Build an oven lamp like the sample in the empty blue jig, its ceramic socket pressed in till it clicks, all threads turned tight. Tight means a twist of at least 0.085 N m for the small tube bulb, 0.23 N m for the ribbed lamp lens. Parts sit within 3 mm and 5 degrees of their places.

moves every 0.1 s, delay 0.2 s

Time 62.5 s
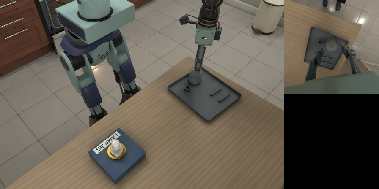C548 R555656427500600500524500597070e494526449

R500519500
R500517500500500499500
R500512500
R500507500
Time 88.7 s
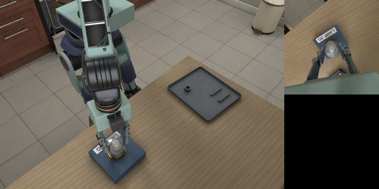C548 R482657341500600500596500529051e468541416

R500500500500554500500
R500500500500554500500e511502502
R500500500500555500500
R500500500500555499500
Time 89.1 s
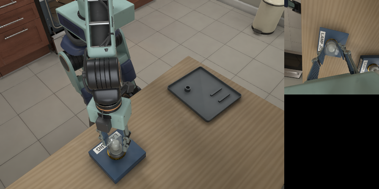C548 R482657341500600500587500451051e474542417

R500500500500554500500
R500500500499554500500
R500500500499555500500
R500500500500554500500
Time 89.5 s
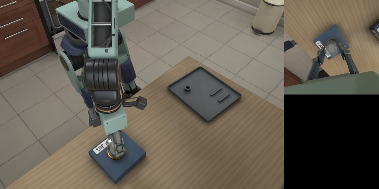C548 R482657341500600501533501406051e478544417

R501500500500554500500
R501500500500554501500
R501500500500552501500
R501499500500544500500
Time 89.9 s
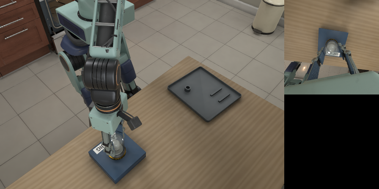C548 R482657342501600500445501416051e487547419

R500499500499533500500
R501499500499524500500
R501499500500518500500
R501499500500513500500
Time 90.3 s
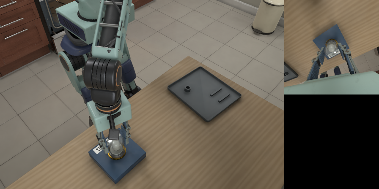C548 R482657342500600500408500461051e491549420

R500499501500510500500
hold
R500500501500503500500
hold
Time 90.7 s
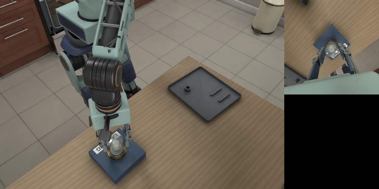C548 R482657341500600500403500476051e492549420

hold
R501500500500502500524
hold
hold
R499500500
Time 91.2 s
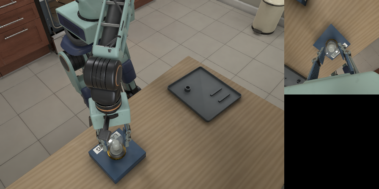C548 R482657341500600500402500478055e492549420

hold
hold
R500499500
R500495500
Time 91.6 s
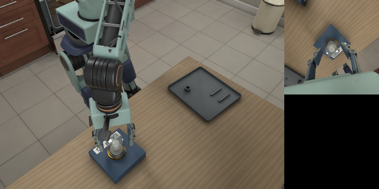C548 R482657341500600500402500479075e492549420

R500491500
R499484500500499500500
R499478501499498500500
R499475503496494500500
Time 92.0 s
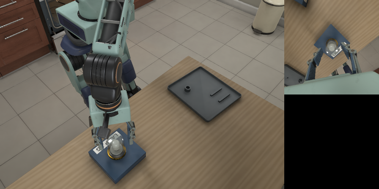C548 R482653341500600500402500478075e492548421

R499475506493489499500
R499476509489484499500
R498478510486481500500
R498480512484479501500
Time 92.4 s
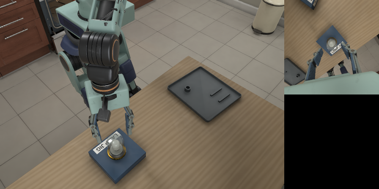C548 R481644343502600491406499467075e490540427

R498480512483477502500
R497480512483478504500
R498481511484479505500
R498483510485481506500
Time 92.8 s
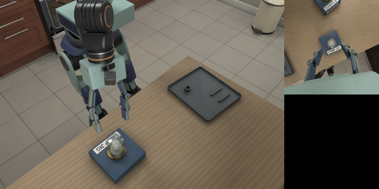C548 R480634349507594466423483438075e480521446

R497486508487485505500
R498490506491489504500
R499494503494494503500
R500497501
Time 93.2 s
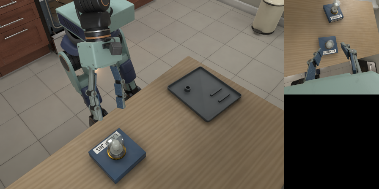C548 R479628352510586451440466428075e471514455

R501499501500499500500
hold
hold
hold
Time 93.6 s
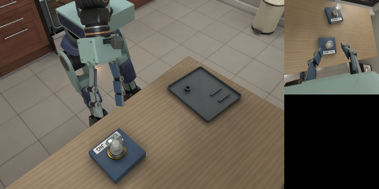C548 R479627353511585448444462426075e468513458

hold
hold
hold
hold
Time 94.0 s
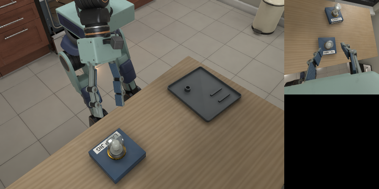C548 R479627353511585448444462426075e468513458

hold
hold
hold
hold
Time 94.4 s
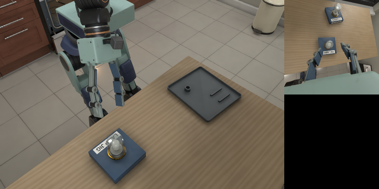C548 R479627353511585448444462426075e468513458

done
